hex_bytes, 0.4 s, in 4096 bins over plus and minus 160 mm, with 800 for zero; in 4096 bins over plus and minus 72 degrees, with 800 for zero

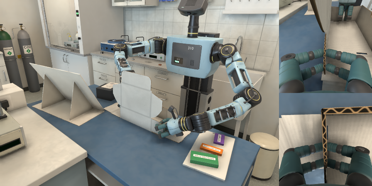R -61 526 984, -1 100 -2, 75 0 -66, 0, tips 19 -6 107, 19 7 107, -19 6 103, -19 -6 103. L 83 499 783, -76 46 47, 55 5 84, 0, tips 19 7 109, 19 -9 109, -19 -9 109, -19 8 109. Base. Camera 1407, 0 38 93, 100 -1 0

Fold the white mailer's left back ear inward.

800800800800800800FFF800800800800800800800800800800800800800800800800800800B328008ED8028007358038007368158008DA809800800800
